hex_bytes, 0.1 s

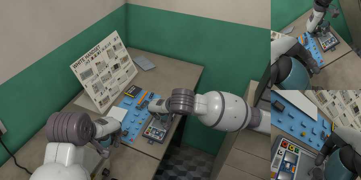R 119 758 660, 24 95 20, -72 3 69, 0, tips 24 44 132, 27 72 135, 8 54 92. L -84 632 424, 0 100 0, -45 0 -89, 30, tips 21 -33 153, 30 -83 155, 6 -83 154. Base. Camera 786, 0 66 75, 100 0 0

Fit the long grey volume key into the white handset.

7FB8057F97DE82F717FFF800800800800800800800800800800800800800800800BF2800800800800800800800800800800800800
